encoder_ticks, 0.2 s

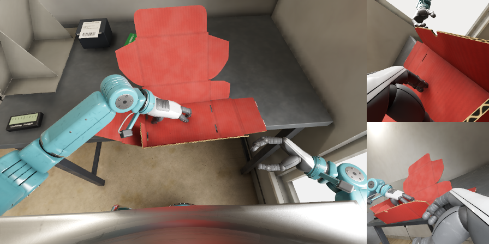R joints -20 20 20 99 115 -76 -29, 286 -231 875, -11 96 -26, 96 17 22, 37, tips 15 21 124, 21 73 125, 4 73 125. L joints 38 25 -50 108 50 -68 -37, 430 28 865, 25 0 -97, -5 100 -1, 96, tips 16 9 124, 20 -102 125, 4 -104 126. Torso joints 328. Base. Camera 125 -3 1367, 51 -2 -86, -4 -100 0
1817,2271,2280,3171,3352,1182,1715,37,15,21,124,21,73,125,4,73,125,2477,2333,1477,3272,2622,1278,1631,96,16,9,124,20,-102,125,4,-104,126,328,0,0,2048

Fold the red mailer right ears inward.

1822,2269,2272,3176,3344,1187,1721,37,15,22,124,21,73,125,4,73,125,2467,2333,1473,3249,2623,1294,1615,93,19,5,125,22,-105,124,4,-104,126,327,0,0,2048
